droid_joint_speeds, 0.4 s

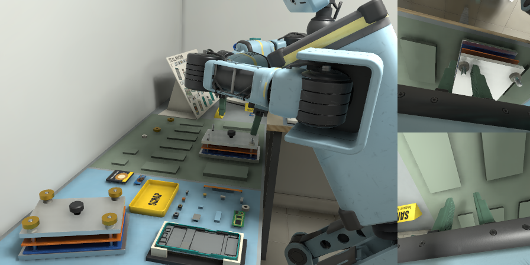R joints 131 51 -107 103 -86 80 -147, 521 -279 837, 0 0 -100, -29 96 0, 36. L joints 122 -14 -95 101 -99 92 -48, 329 -134 836, 18 6 -98, -29 96 0, 27. Torso joints 338. Base. Camera -13 914 1221, 44 -83 -35, -87 -48 3

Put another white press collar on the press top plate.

[0.00, 0.00, 0.00, 0.00, 0.00, 0.00, 0.00, 0.68, 0.08, 0.04, 0.11, 0.05, 0.09, 0.07, -0.01, 0.71, 0.000, 0.000, 0.000, 0.000]
